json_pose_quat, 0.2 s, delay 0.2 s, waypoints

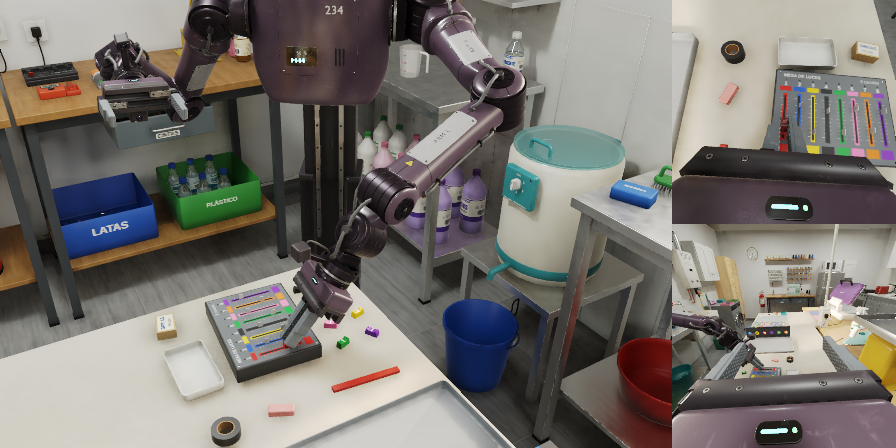R 432 -260 359, 84 53 -7, 54 -84 7, 110. L 622 5 52, 31 -53 -79, -87 -50 0, 10. Camera 1438 161 752, -86 -8 -50, -10 100 0
{"right": {"position": [0.432, -0.260, 0.359], "rotation": [0.168, -0.696, -0.227, -0.660], "gripper": 0.110}, "left": {"position": [0.622, 0.005, 0.052], "rotation": [0.162, 0.819, -0.473, 0.280], "gripper": 0.010}}

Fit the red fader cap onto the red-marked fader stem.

{"right": {"rotation": [0.167, -0.695, -0.228, -0.661]}, "left": {"position": [0.621, 0.015, 0.082], "rotation": [0.165, 0.817, -0.475, 0.282], "gripper": 0.016}}
